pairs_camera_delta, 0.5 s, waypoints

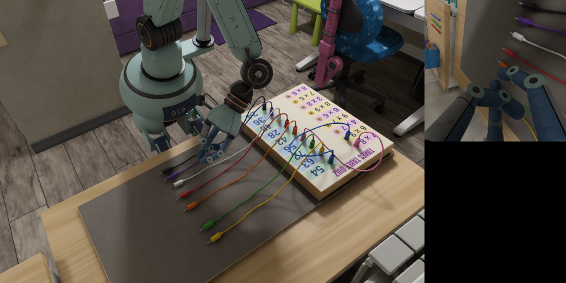R -29 37 862, -54 81 23, 74 32 59, 19, tips 0 28 101, 11 5 147, -11 6 146. Base. Camera 780, -7 -69 -72

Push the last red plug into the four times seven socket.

position x=-30 y=+71 z=+59 rotation rx=+8.5 ry=-10.8 rz=-1.8 grip=+1 thumb thumb_x=+0 thumb_y=+0 thumb_z=+0 index index_x=+1 index_y=+0 index_z=+0 middle middle_x=+0 middle_y=+0 middle_z=+0 | base forward=+0 left=+0 turn_left=+0.0
